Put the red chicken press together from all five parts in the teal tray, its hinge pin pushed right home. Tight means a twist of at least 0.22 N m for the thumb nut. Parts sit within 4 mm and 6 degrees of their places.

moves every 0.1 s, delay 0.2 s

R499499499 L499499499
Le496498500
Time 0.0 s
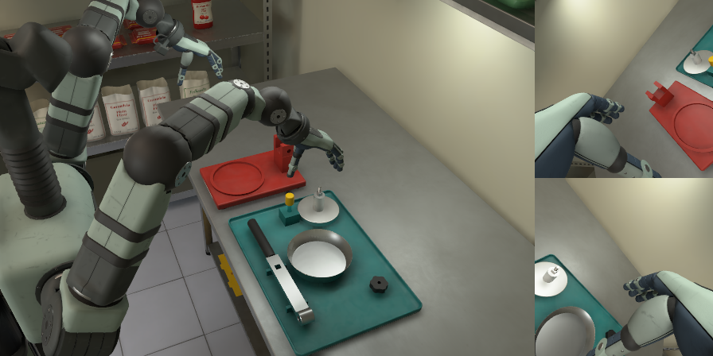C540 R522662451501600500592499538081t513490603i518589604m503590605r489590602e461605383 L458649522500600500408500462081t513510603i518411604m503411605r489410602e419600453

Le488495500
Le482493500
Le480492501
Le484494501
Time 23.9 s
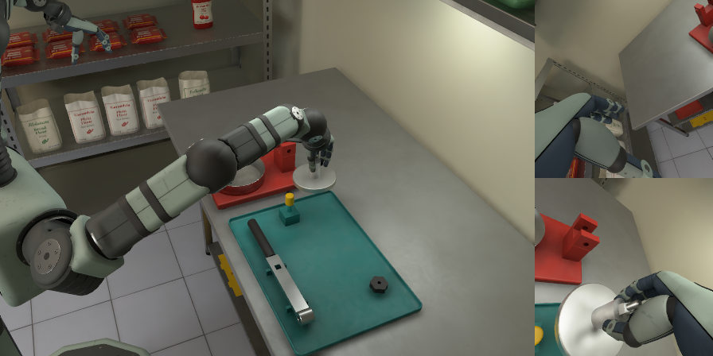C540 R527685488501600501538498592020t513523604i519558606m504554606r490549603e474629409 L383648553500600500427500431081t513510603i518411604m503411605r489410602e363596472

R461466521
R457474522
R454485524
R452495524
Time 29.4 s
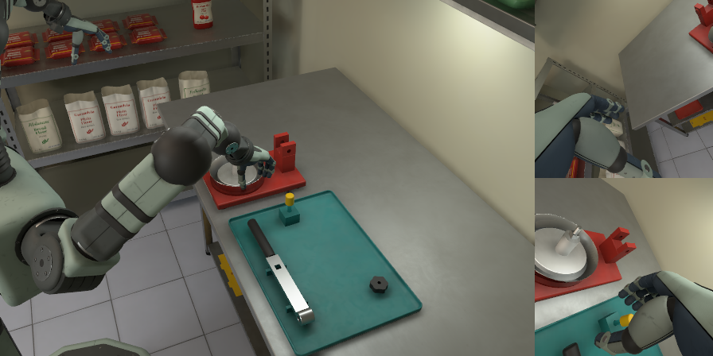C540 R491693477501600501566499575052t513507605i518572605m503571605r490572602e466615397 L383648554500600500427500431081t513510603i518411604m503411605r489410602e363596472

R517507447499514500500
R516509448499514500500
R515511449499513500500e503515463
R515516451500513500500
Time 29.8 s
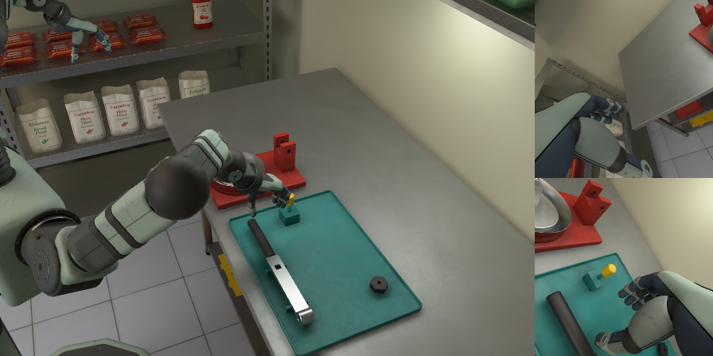C540 R499696452500600501581499558052t513507605i518572606m503571605r490572602e467618377 L383648553500600500427500431081t513510603i518411604m503411605r489410602e363596472

R514521454500512500500
R511525462499510500500
R507527473499507500500
R504523483499504500500
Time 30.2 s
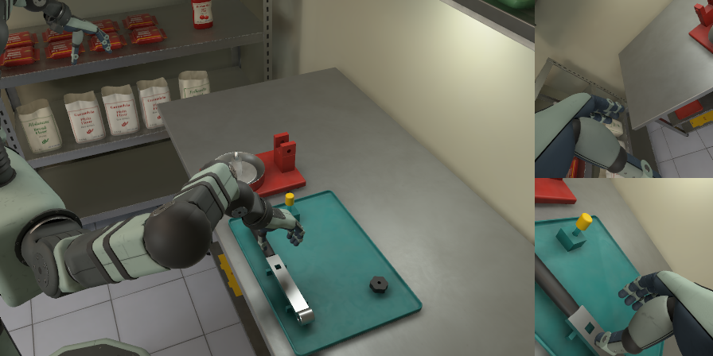C540 R505704435500600502589499545052t513507605i518572606m503571605r490572602e469624365 L383648553500600500427500431081t513510603i518411604m503411605r489410602e363596472

R501516492500502500500
R500508497
hold
hold
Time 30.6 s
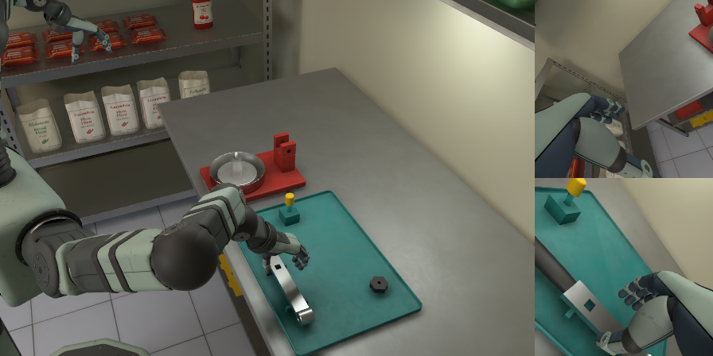C540 R507713429500600501592500540052t513507605i518572606m503571605r490572602e471631361 L383648553500600500427500431081t513510603i518411604m503411605r489410602e363596473

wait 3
R498499501
hold
R498499501
hold
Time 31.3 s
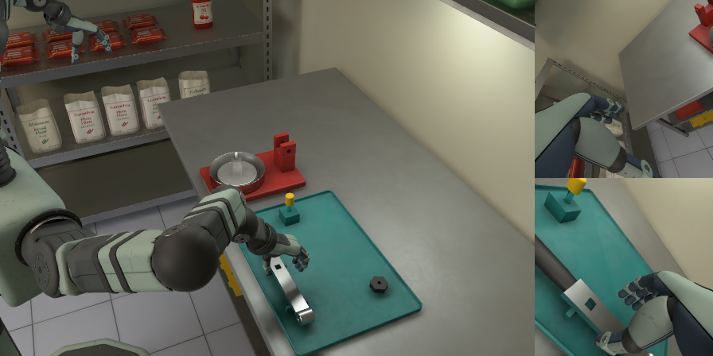C540 R507713429500600501592500540052t513507605i518572606m503571605r490572602e471631361 L383648553500600500427500431081t513510603i518411604m503411605r489410602e363596472

hold
R499502500t500501500i500499500m500498500r500498500
R500505499t500505500i500496500m500495500r500495500
R500509499i500496500
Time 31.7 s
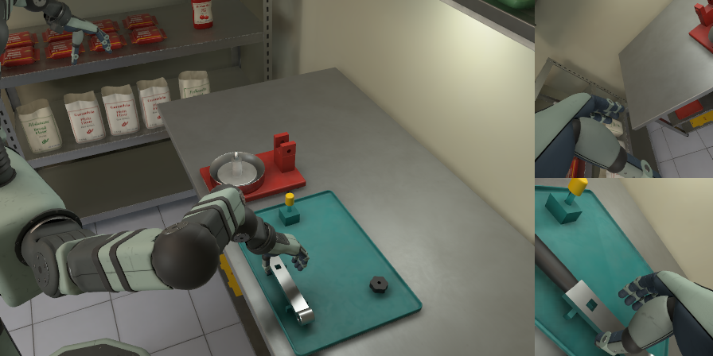C540 R506713429500600501592500540052t513507605i518572606m503571605r490572602e471630362 L383648553500600500427500431081t513510603i518411604m503411605r489410602e363596472

R500512499t500504500i500495500m500495500r500495500
R499514500t500504500i500495500m500495500r500495500
R499514500t500504500i500495500m500495500r500495500
R499511500t500504500i500494500m500495500r500496500
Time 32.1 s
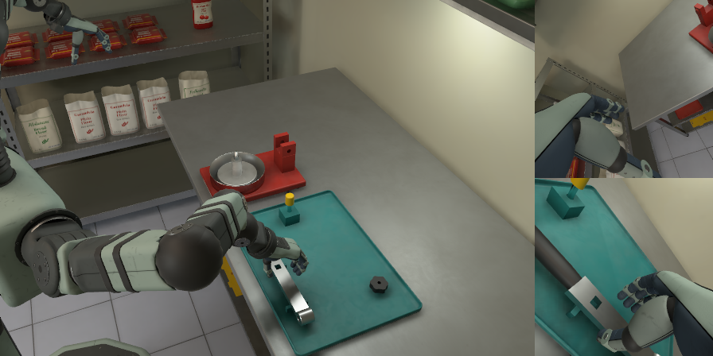C540 R507717429500600501592500540042t513512605i518566606m503566605r490566602e473633362 L383648553500600500427500431081t513510603i518411604m503411605r489410602e363596472

R499507499t500504500i500494500m500495500r500495500
R499503499t500504500i500494500m500495500r500496500
Rt500505500i500494500m500499500r500496500
Rt499505500i500499500r500496500
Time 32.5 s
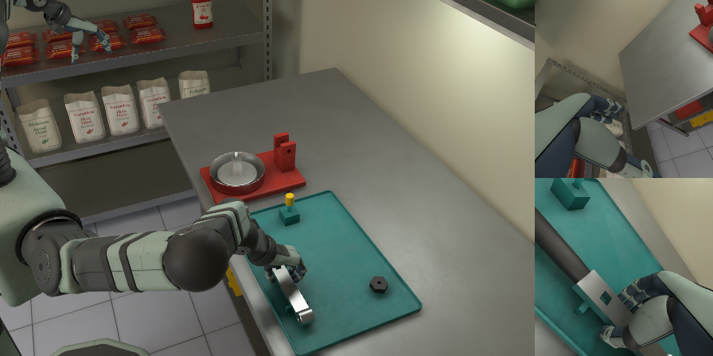C540 R507721429500600501592500540032t513516605i518560606m503560605r490561602e474634363 L383648554500600500427500431081t513510603i518411604m503411605r489410602e363596472

Rt500501499i500497499m500499499r500495500
Rt501512497i499491497m500495498r500499500
Rt502524492i499484495m501491497r500497499
Rt503532487i499480493m501490497r500495499
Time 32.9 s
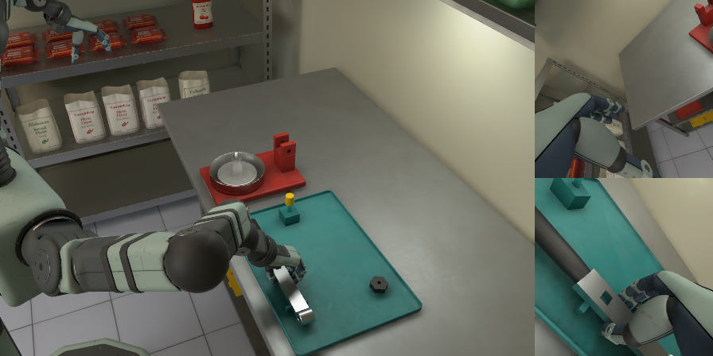C540 R507722429500600501592500540028t513519605i518559606m503559605r490558602e474634363 L383648553500600500427500431081t513510603i518411604m503411605r489410602e363596472

Rt503531488
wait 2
Rm500491497r501495498
hold
R499498500
R499493501
R498485502500500499500
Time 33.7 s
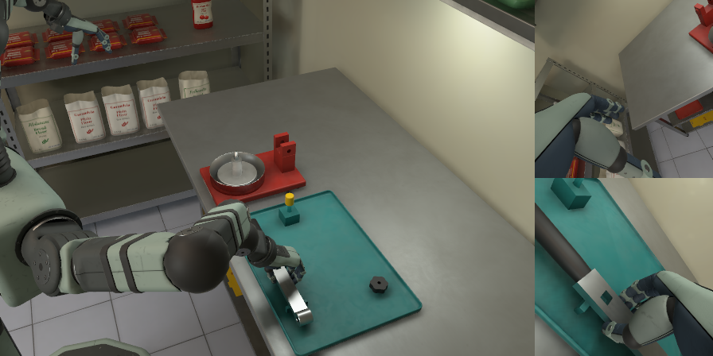C540 R507722429500600501592500540024t513520604i517557605m503557605r490557602e474634363 L383648553500600500427500431081t513510603i518411604m503411605r489410602e363596472

R498472508500497499500
R496463514500493499500r500497499e492486499
R493457522500489500500
R492458528500486500500
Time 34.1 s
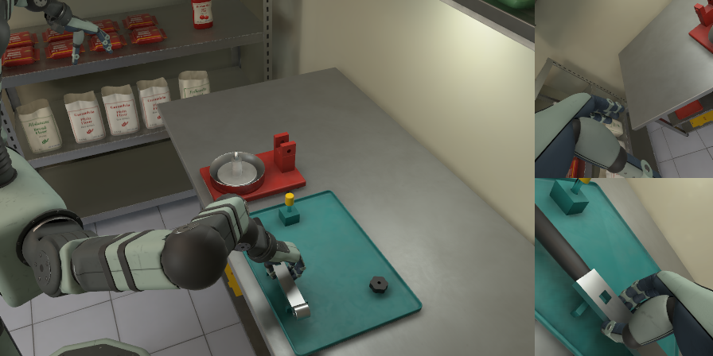C540 R507717430500600501591500541024t515520604i517557605m503556605r490556601e473632363 L384648553499600500427500431081t513510603i518411604m503411605r489410602e363596472

R491465534501483500500
R490473536501482500500t500531487
R489478538500481500500
R489482538500481500500
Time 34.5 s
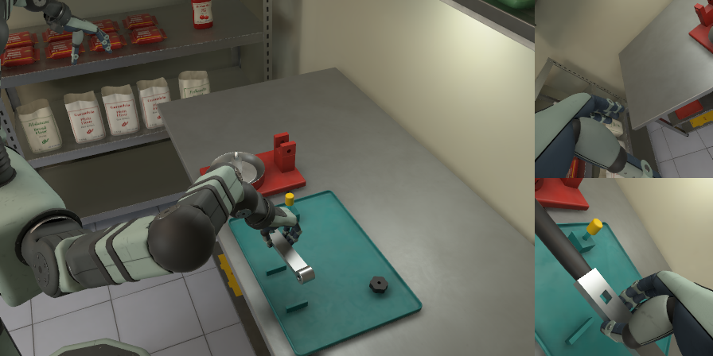C540 R504702441500600501581499558024t515520604i517557605m503557605r490556601e469625365 L383648553500600500427500431081t513510603i518411604m503411605r489410602e363596472

R489485538501481500500
R489486537501481500500
R489487536500481500500
R489489537500481500500
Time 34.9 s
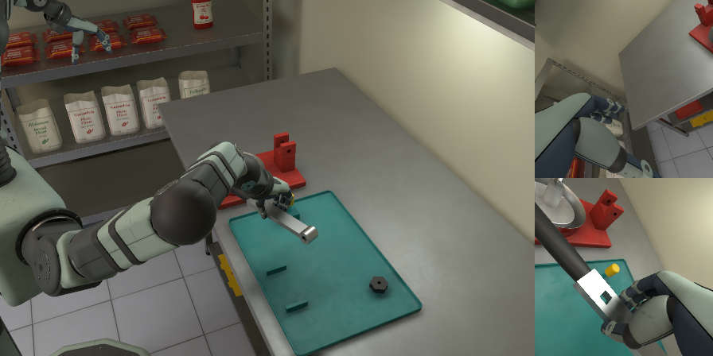C540 R499694459500600501559499580024t514520604i517557605m503557605r490556601e470620377 L384648554499600500427500431081t513510603i518411604m503411605r489410602e363596472

R489490537501481500500
R489491537501481500500
R489492536501481500500
R489493537501481500500
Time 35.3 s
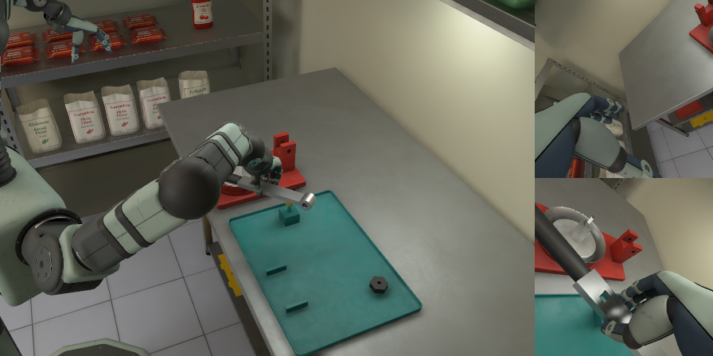C540 R495691474500600501535499594024t514520604i517557605m503557605r490556601e471620388 L383649554499600500427500431081t513510603i518411604m503411605r489410602e363596472

R489494537501481500500
R489494537501481500500
R489495536500481500500
R489495536500481500500
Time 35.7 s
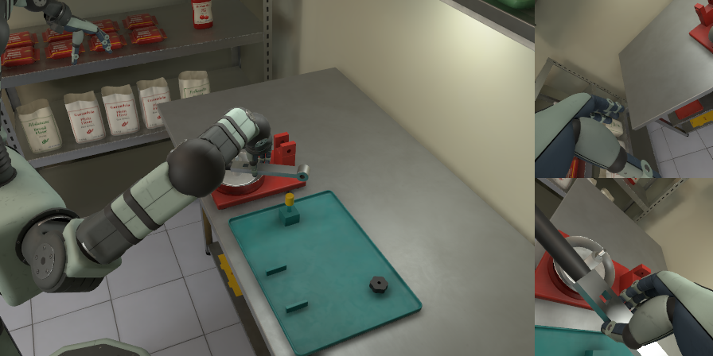C540 R491689490500600501507499600024t514520604i517557605m503557605r490556601e471621402 L383648554500600500427500431081t513510603i518411604m503411605r489410602e363596472

R489497536501481500500
R490498535501482500500
R491501532501484500500t500530488
R492503527501486499500
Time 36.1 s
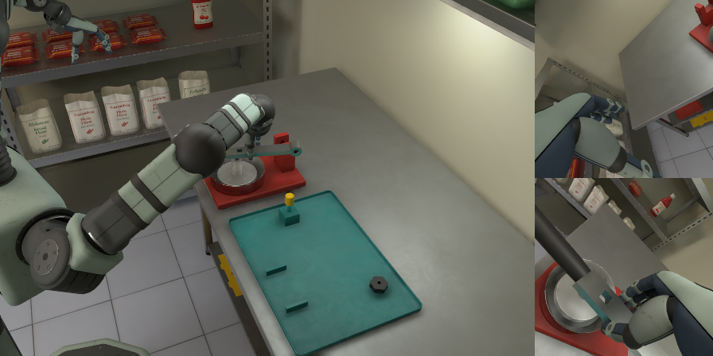C540 R487689504499600501483499598024t514520604i517557605m503557605r490556601e470625414 L383649554500600500427500431081t513510603i518411604m503411605r489410602e363596472

R494505518500490499500
R496504510500494500500
R498501503
hold
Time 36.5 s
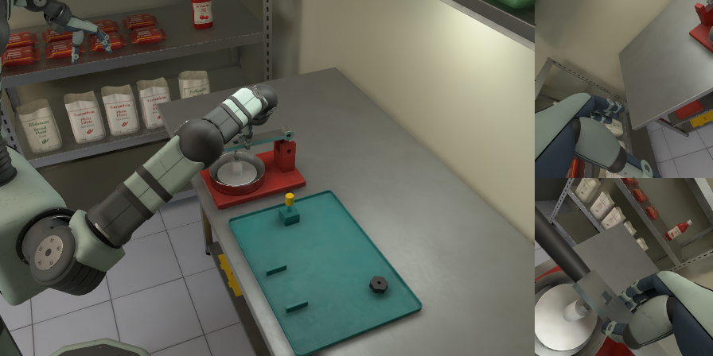C540 R485691516500600501463499593024t513520604i517557605m503557605r490557601e467632428 L383649554500600500427500431081t513510603i518411604m503411605r489410602e363596472

hold
R499497498
hold
R499497498499498501500
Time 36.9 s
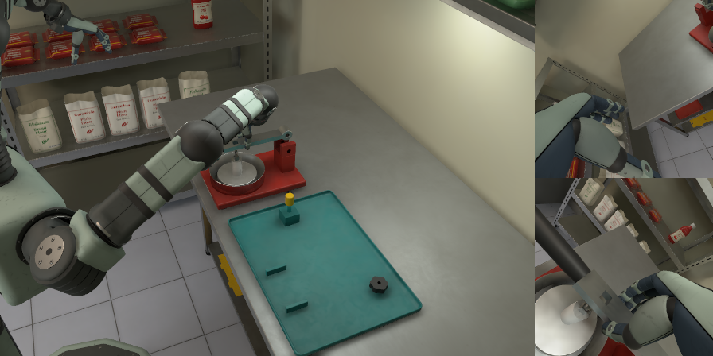C540 R484692517500600501461499592024t513520604i517557605m503557605r490557601e467633429 L383649554500600500427500431081t513510603i518411604m503411605r489410602e363596472

R499497498498496501500
R499498498499496501500
R499498498
R499499498
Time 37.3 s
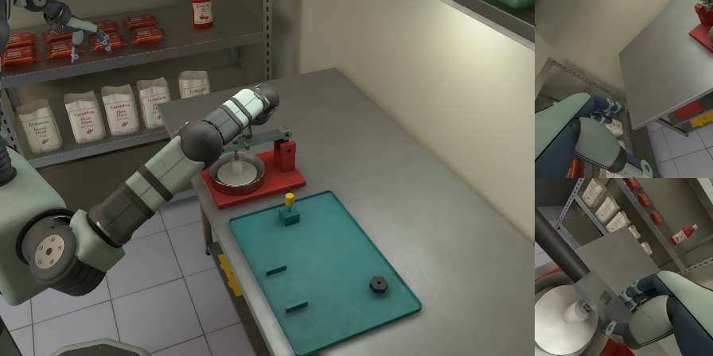C540 R484692517499600499458500591024t513520604i517557605m503557605r490557601e467634430 L383649554500600500427500431081t513510603i518411604m503411605r489410602e363596472

R499500499
R499502499
R499503499
R499504498
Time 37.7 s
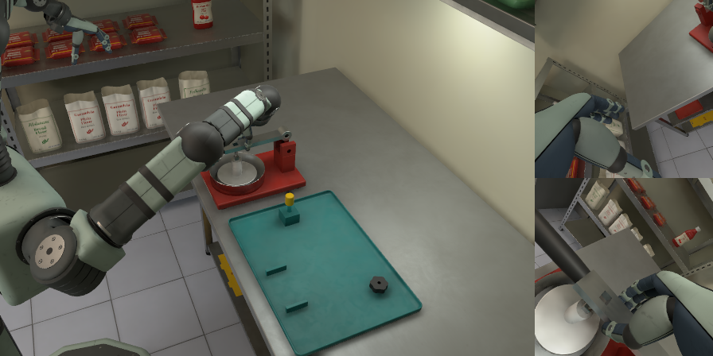C540 R484693517498600499457500590024t513520604i517557605m503557605r490557601e467635431 L383649554500600500427500431081t513510603i518411604m503411605r489410602e363596472

R499504498
R499503498
R499501498
hold
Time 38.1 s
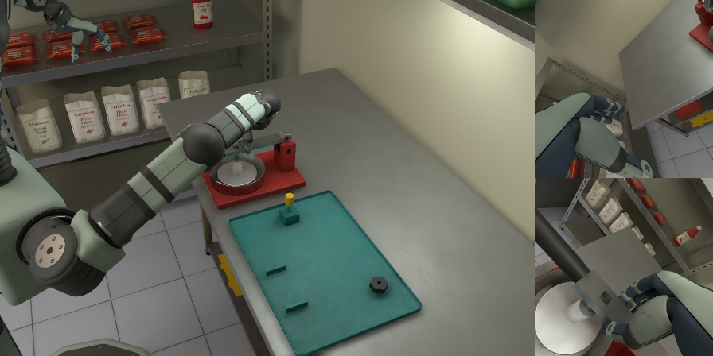C540 R484696517498600499457500590024t513520604i517557605m503557605r490557601e468636431 L383649554500600500427500431081t513510603i518411604m503411605r489410602e363596472

hold
R499497499
hold
hold
hold
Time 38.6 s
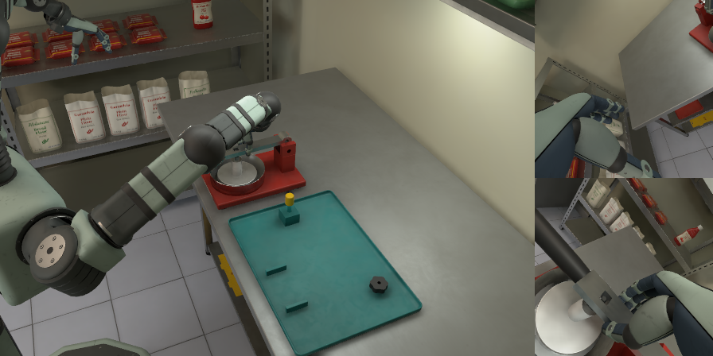C540 R484697516498600499457500590024t513520604i517557605m503557605r490557601e468637431 L383649554500600500427500431081t513510603i518411604m503411605r489410602e363596472

R498496498
hold
R499496498i500481494m500492498
hold
hold
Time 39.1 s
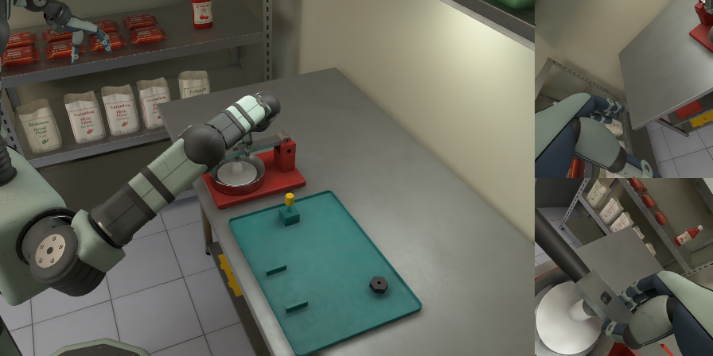C540 R484697516498600499457500590024t513520604i517557605m503557605r490557601e468636431 L383649554500600500427500431081t513510603i518411604m503411605r489410602e363596472

R499497498
R499498498
R499499499500501500500
R499501500
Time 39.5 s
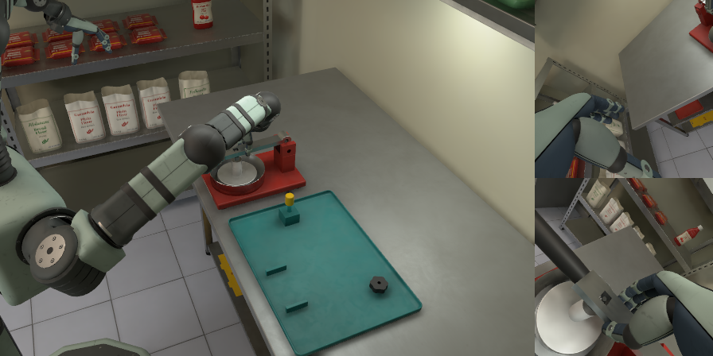C540 R484697516498600499457500590024t513520604i518557606m503557606r490557602e468636430 L383649554500600500427500431081t513510603i518411604m503411605r489410602e363596472

R499503500500501501500
R499504499
R499504498
R499504498
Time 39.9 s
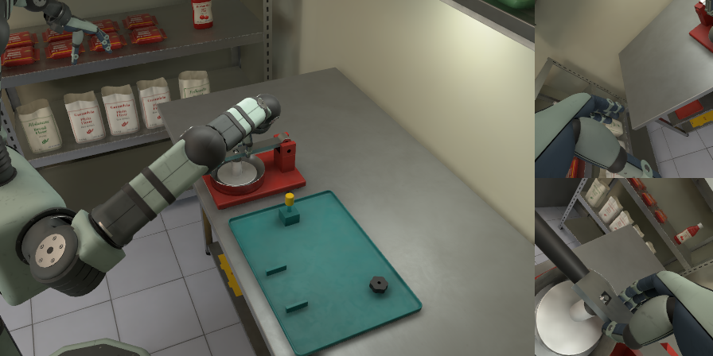C540 R484699517497600499458500591024t513520604i518557606m503557606r490557602e468637431 L383649554500600500427500431081t513510603i518411604m503411605r489410602e363596472

R499503499
R499502499
R499501499
hold
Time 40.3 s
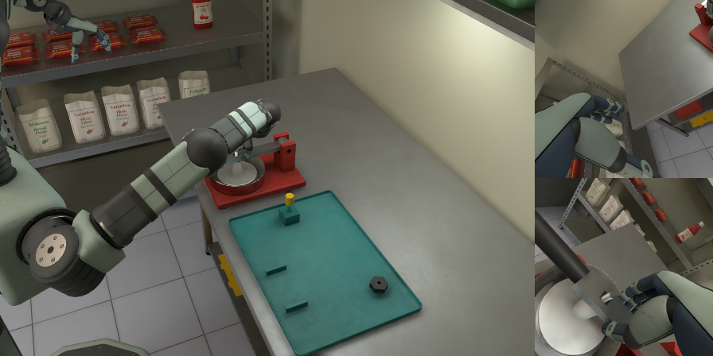C540 R484702517497600499458500591024t513520604i518557606m503557606r490557602e469639431 L383649554500600500427500431081t513510603i518411604m503411605r489410602e363596472

R499498498
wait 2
R499501498t500516495i500490497m500496498r500498499
Rt501500500i500499500m500499500r500499500
Rt500499500i500501500m500501500r500501500
R499499499
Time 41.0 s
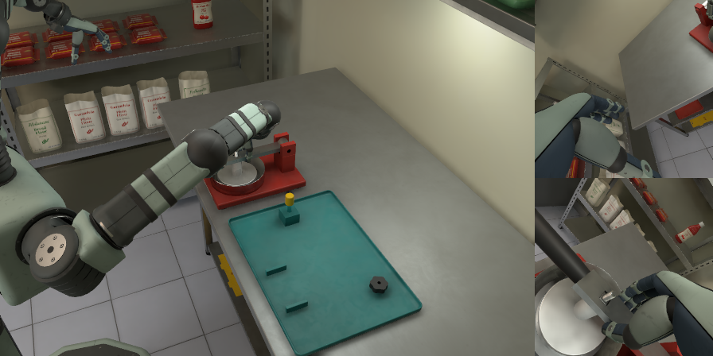C540 R484703517497600500458499591025t513520604i518557606m503557605r490557601e469639431 L383649554500600500427500431081t513510603i518411604m503411605r489410602e363596472

R499495499t499500500i500501500m500501500r500501500
R500490498i500501500m500501500r500502500
R502483495500501498500t500496500i500505500m500505500r500505500
R504480491501502496500t500494500i500507500m500507500r500508500
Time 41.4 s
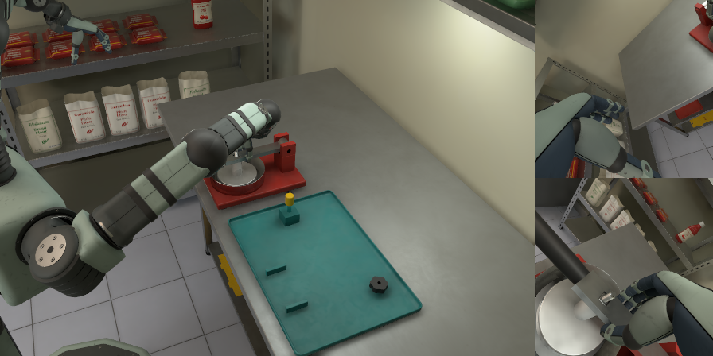C540 R484701516497600499458500591029t512518605i518559606m503559606r490559602e469638431 L383649554500600500427500431081t513510603i518411604m503411605r489410602e363596472

R509482484502503493500t500492500i500509499m501510499r500511500
R514486478503504490500t500494500m501507500e503481476
R517491472504506487500r500504500e504480470
R519495469504507485500i500501500r500500501e502480468
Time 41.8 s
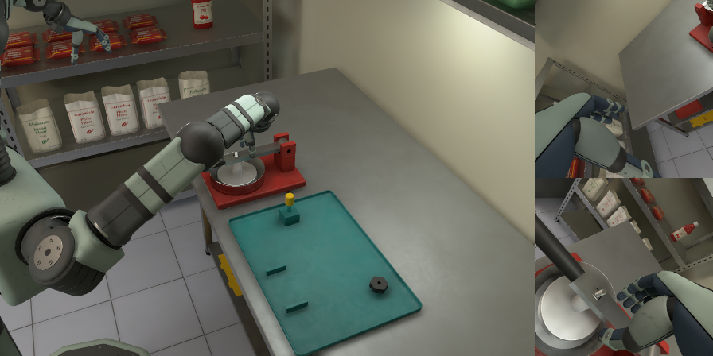C540 R487694512505600501461501592044t512511605i518568605m503568605r490569602e468633427 L383649554500600500427500431081t513510603i518411604m503411605r489410602e363596472

R520498468504507484500r500499500
R520499468504507484500r500499500
R520501468504507485500m500499500
R520502468504507485500
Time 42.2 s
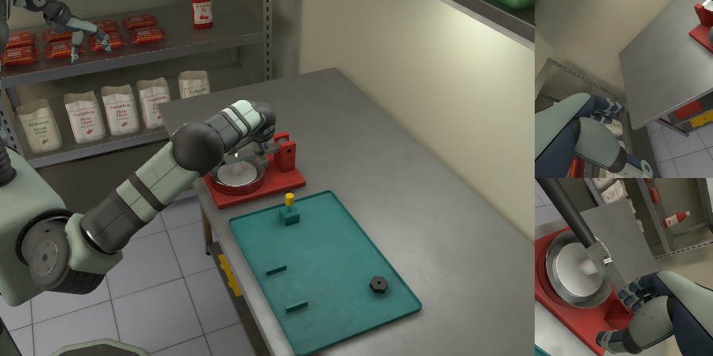C540 R497693498529596507472502596049t512509605i518570605m504570606r490570602e469622410 L383648554500600500427500431081t513510603i518411604m503411605r489410602e363596472

R520504468504507485500
R519506470504506485500
R517510474503505487500
R513513479502505490500e507506488
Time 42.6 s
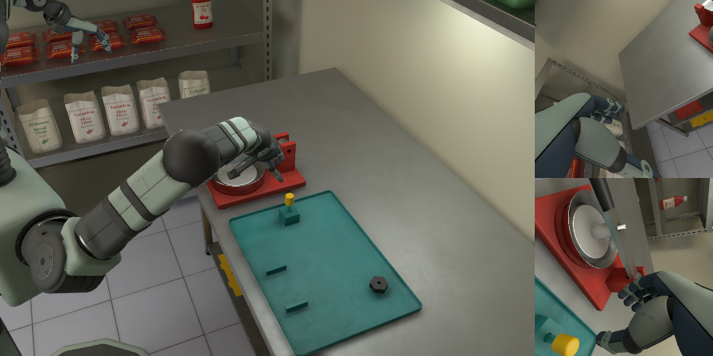C540 R507694485549587509482500598048t512509605i518570605m504569606r490570602e469619399 L383648554500600500427500431081t513510603i518411604m503411605r489410602e363596472

R508513486501503493500
R503511493501502496500
R500506497
hold
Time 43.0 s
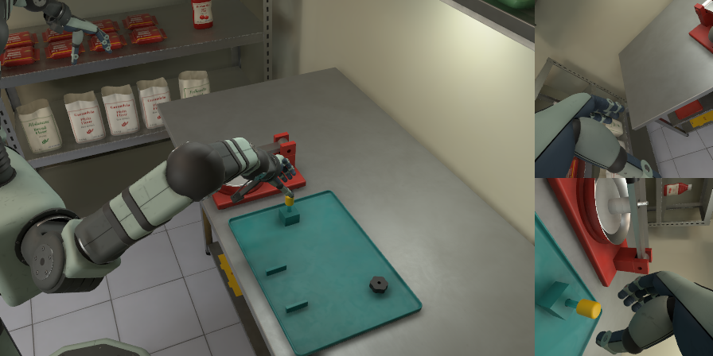C540 R511699479558581508487500599048t512509605i518570605m504569606r490570602e471621395 L383648554500600500427500431081t513510603i518411604m503411605r489410602e363596472

hold
R499499500
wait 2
R500499500
R500500501
hold
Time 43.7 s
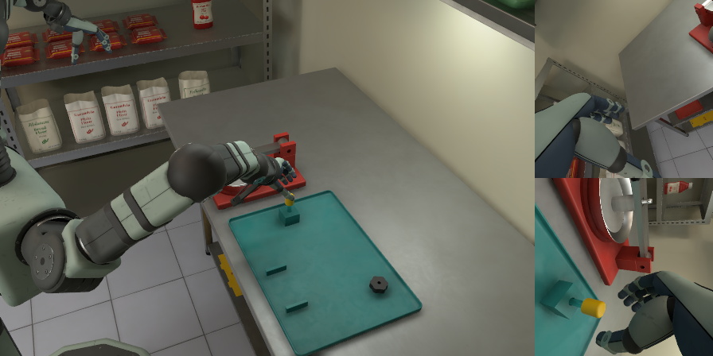C540 R511700479559580508488499599048t512509605i518570605m504569606r490570602e472621395 L383648554500600500427500431081t513510603i518411604m503411605r489410602e363596472

hold
hold
R499501499t500503500i500496500m500496499r500497500
R499504499t500505500i500495500m500494499r500495500
R499508499i500495500m500495500r500495500
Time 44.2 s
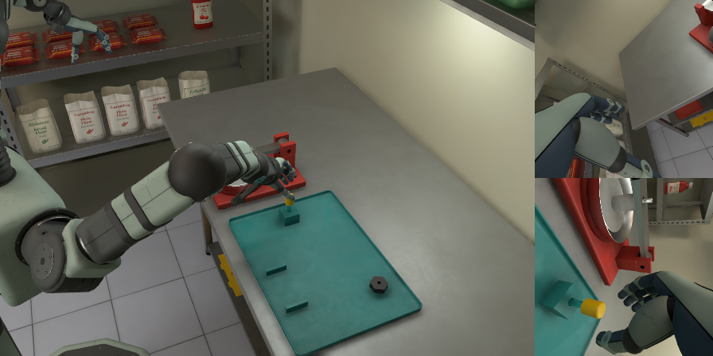C540 R511701480559580508488499599048t512509605i518570605m504569606r490570602e472621395 L383648554500600500427500431081t513510603i518411604m503411605r489410602e363596472

R499511499t500504500i500495500m500495500r500495500
R499513499t500504500i500495500m500495500r500495500
R499513499t500504500i500495500m500495500r500495500
R499510499t500504500i500495500m500495500r500495500
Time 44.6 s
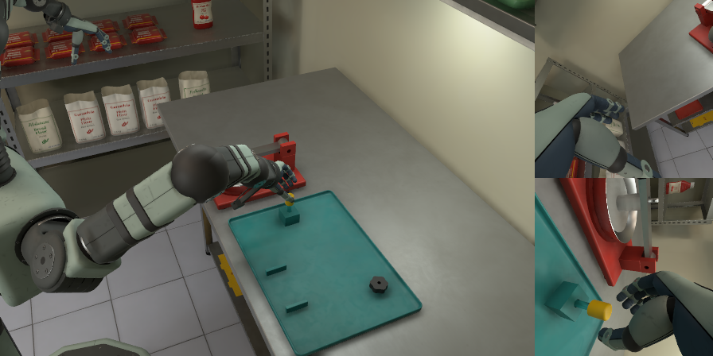C540 R511704479559580508488499599037t512513605i518564605m504563605r490564602e473623396 L383648554500600500427500431081t513510603i518411604m503411605r489410602e363596472

R499507500t500505500i500495500m500495500r500495500
R499503500500499500500t500505500i500495500m500495500r500495500
Rt500505500i500495500m500495500r500495500
Rt500505500i500495500m500495500r500495500
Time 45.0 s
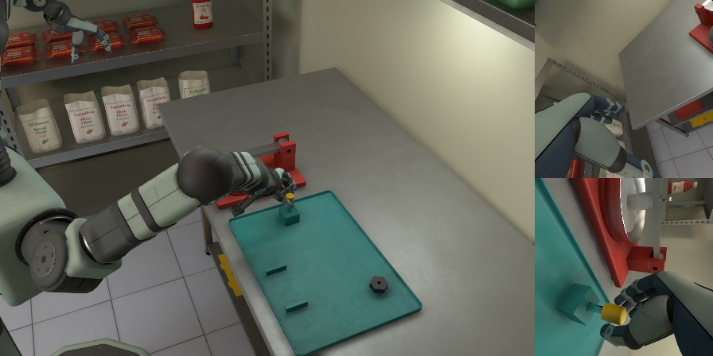C540 R511709479559580508488499599025t513519605i518557605m504556605r490557602e475625398 L383648554500600500427500431081t513510603i518411604m503411605r489410602e363596472

Rt500505500i500495500m500495500r500495500
Rt500504499i500498499m500499499r500494500
Rt501511497i500495498m500498499
Rt502518494i499492497m500496498
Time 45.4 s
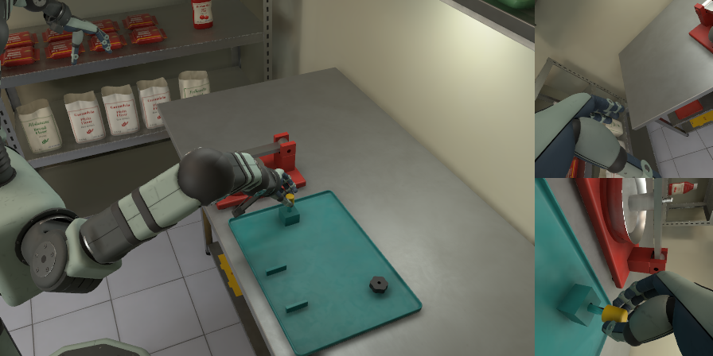C540 R511709479559580508487499599018t513522605i518552606m504552606r490551602e475625398 L383648554500600500427500431081t513510603i518411604m503411605r489410602e363596472

Rt502519494i499490497m500495498
Rt501515495m500494497
Rt500512497i500491498m500494498r500499500
R499498499i500491497
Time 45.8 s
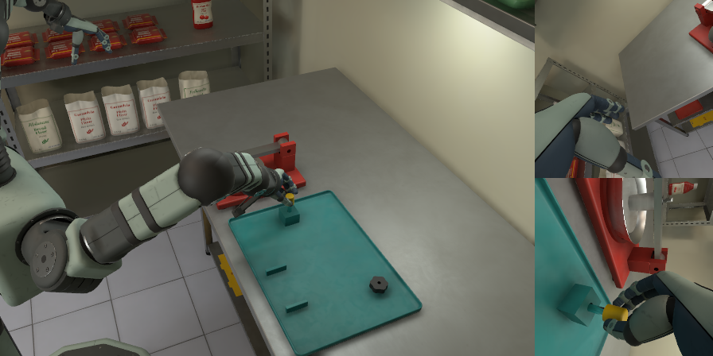C540 R511709479559581508487499599016t513525604i518553605m503552605r490547602e475625398 L383648554500600500427500431081t513510603i518411604m503411605r489410602e363596472

R499493500
R500488500
R500480500501501501500
R500476499501501502500
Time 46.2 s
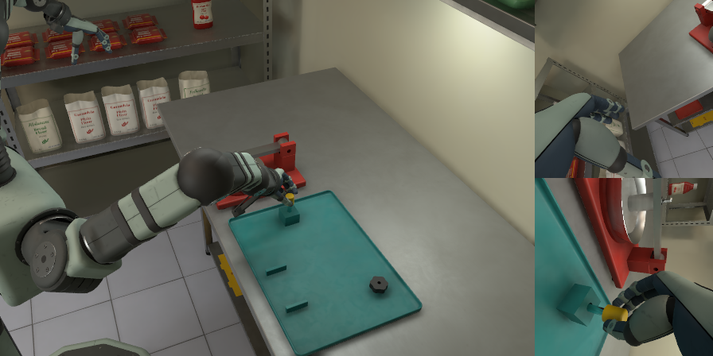C540 R511708479559581508487499599016t513523605i518552605m503552605r490547602e474625397 L383648554500600500427500431081t513510603i518411604m503411605r489410602e363596472

R501475500503502504500
R502480501505504506500
R504486502508506510500
R506491502509508513500
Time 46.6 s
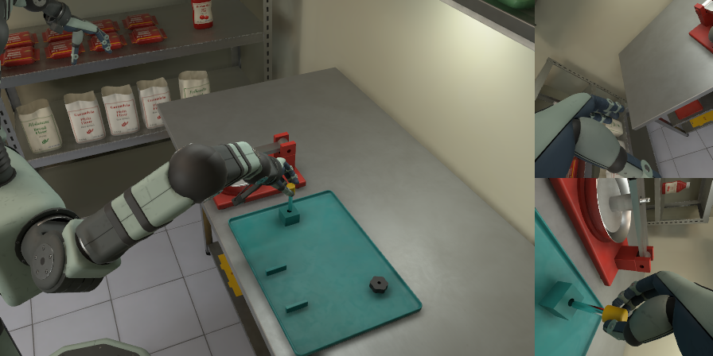C540 R512698480555583510489496599016t512523605i518552605m503552605r490546602e472621393 L383648554500600500427500431081t513510603i518411604m503411605r489410602e363596472

R506495502510508514500
R506496502511508514500
R505498502511508514500
R506497502511508513500
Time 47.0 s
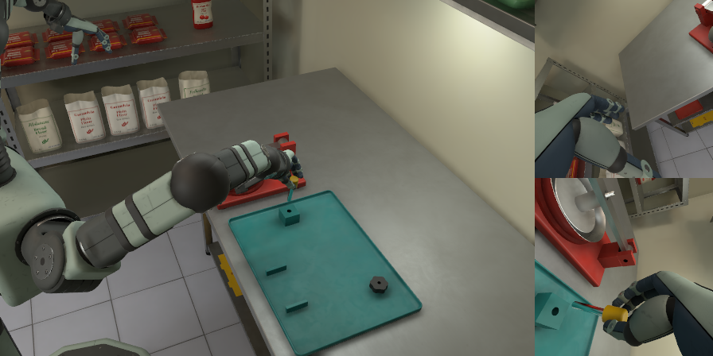C540 R514695481541590516502482598016t512523605i518552605m503552605r490546602e475625389 L383648554500600500427500431081t513510603i518411604m503411605r489410602e363596472

R506498502511508514500
R506499503511508514500e509517493
R505500503511509514500e509517494
R505500502510509514500e508516494
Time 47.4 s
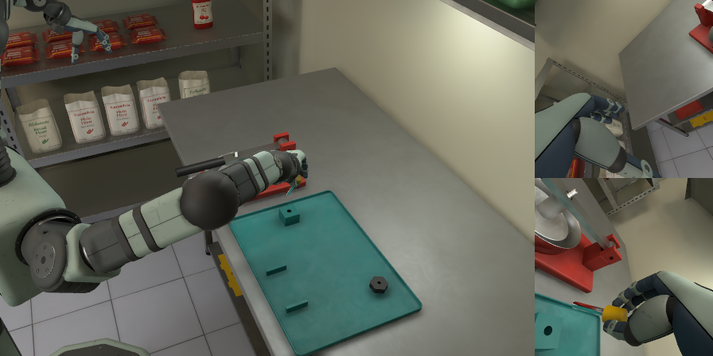C540 R516695482526593525516470594016t512523605i518552605m503552605r490546602e477629387 L383648554500600500427500431081t513510603i518411604m503411605r489410602e363596472

R505499502510508514500t502514496i499493498
R505500503511508514500
R505500503511508513500
R505501503511508513500
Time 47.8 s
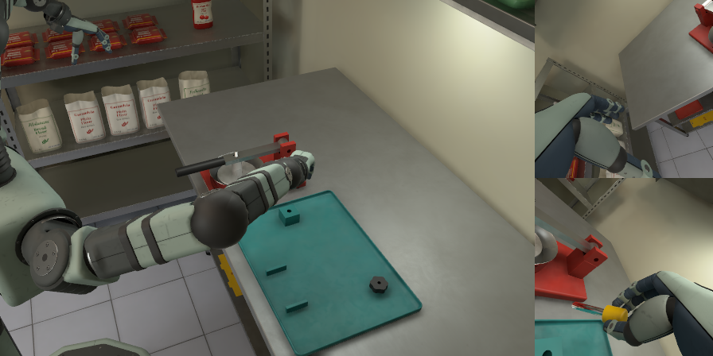C540 R518695484510592537535462586016t512523605i518552605m503552605r490546602e480636384 L383648553500600500427500431081t513510603i518411604m503411605r489410602e363596472

R505501503511508514500
R504502503511508514500
R504501504511508514500
R504502504510508514500
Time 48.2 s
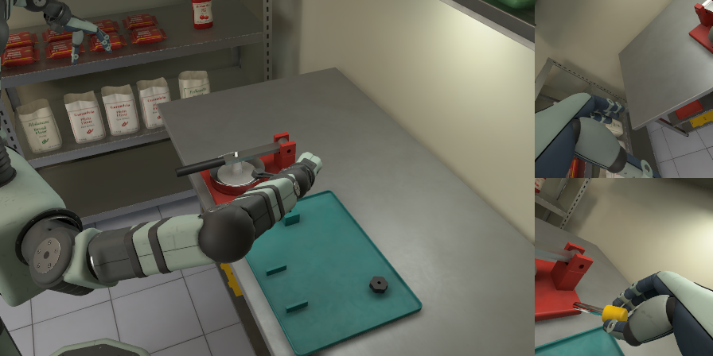C540 R520695486497586551552458574016t513524605i518552605m503552605r490546602e483641382 L383648553500600500427500431081t513510603i518411604m503411605r489410602e363596472

R504502504511509514500
R504503504511509514500
R503504505511508514500
R502505506510508513500
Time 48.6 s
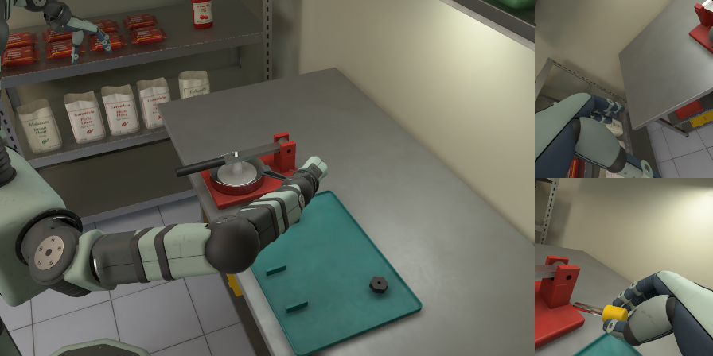C540 R522696488486576564569461561016t513524605i518552605m503552605r490546602e484647381 L383648554500600500427500431081t513510603i518411604m503411605r489410602e363596472

R501507508510508513500
R500508511510507512500
R498509514508506511500
R495508517506505508500
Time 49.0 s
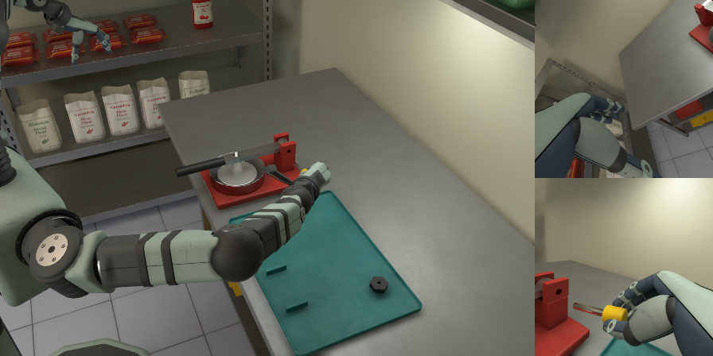C540 R524698491481561576583468546016t513524605i518552605m503552605r490546602e486653383 L383648553500600500427500431081t513510603i518411604m503411605r489410602e363596472

R494505516504503504500
R494502512t500513496
R496500506
R498499502500500500500
